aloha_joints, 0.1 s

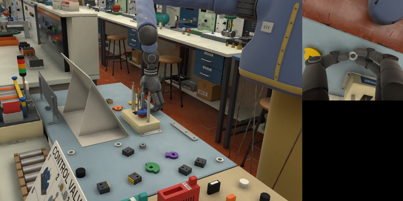R joints 100 57 -123 126 -67 -10 51, 556 -331 3, -1 0 -100, -27 96 0, 14, tips 0 -20 158, 15 16 160, -15 17 160. Torso joints 692. Base. Camera 1208 801 567, -47 -80 -37, -87 49 3
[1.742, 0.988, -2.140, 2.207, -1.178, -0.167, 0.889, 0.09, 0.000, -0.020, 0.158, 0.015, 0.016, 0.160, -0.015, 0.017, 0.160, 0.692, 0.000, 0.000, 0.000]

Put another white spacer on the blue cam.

[1.774, 0.991, -2.122, 2.227, -1.209, -0.135, 0.876, 0.00, 0.000, -0.016, 0.157, 0.015, 0.013, 0.158, -0.015, 0.014, 0.159, 0.692, 0.000, 0.000, 0.000]
